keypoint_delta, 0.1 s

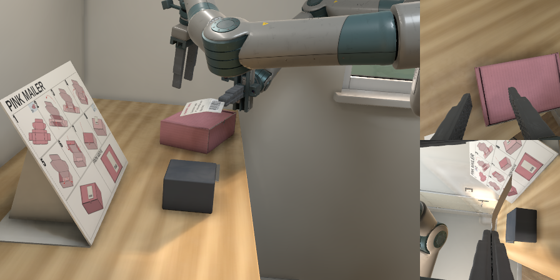R 61 298 1239, -43 8 -90, 5 100 7, 0. L -57 269 1343, -8 97 23, 41 -17 90, 60. Base. Camera 475, 2 31 95, 100 -8 0

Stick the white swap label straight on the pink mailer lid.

R506502566488490505488499505 L509497535502497504501499505 B500500500
